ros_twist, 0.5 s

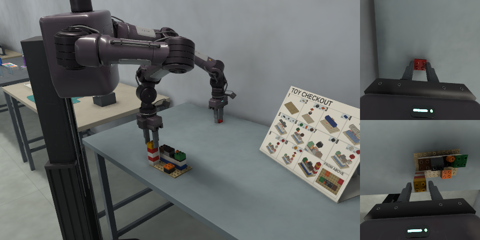R 241 16 102, 0 0 -100, 67 -74 0, 44. L 563 430 16, 0 0 -100, -67 -74 0, 31. Base. Camera 376 -1151 658, -1 93 -37, 100 -1 -7

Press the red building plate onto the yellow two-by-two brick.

right_twist: {linear: {x: 0.056, y: -0.053, z: 0.065}, angular: {x: 0.00, y: 0.00, z: -0.26}}
right_gripper: {position: 0.044}
left_twist: {linear: {x: -0.058, y: -0.074, z: 0.101}, angular: {x: 0.00, y: 0.00, z: -0.02}}
left_gripper: {position: 0.000}
cmd_vel: {linear: {x: 0.000, y: 0.000}, angular: {z: 0.000}}
